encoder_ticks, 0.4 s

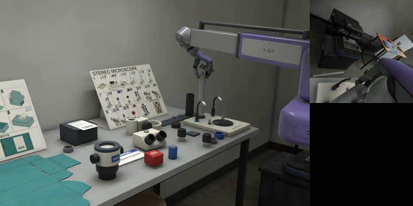R joints 27 92 284 -35 -105 107, 659 -429 243, 0 0 -100, -75 -66 0, 29, tips 15 24 122, 25 69 124, 6 69 123, -8 28 66, -17 31 57. Torso joints 700. Base. Camera -48 1162 530, 51 -82 -24, -85 -53 3
2353,3093,284,1649,858,3263,29,15,24,122,25,69,124,6,69,123,-8,28,66,-17,31,57,700,0,0,2048

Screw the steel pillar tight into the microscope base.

2372,3096,190,1680,1202,2776,39,15,20,122,24,75,123,6,74,123,-9,30,74,-18,31,66,700,0,0,2048
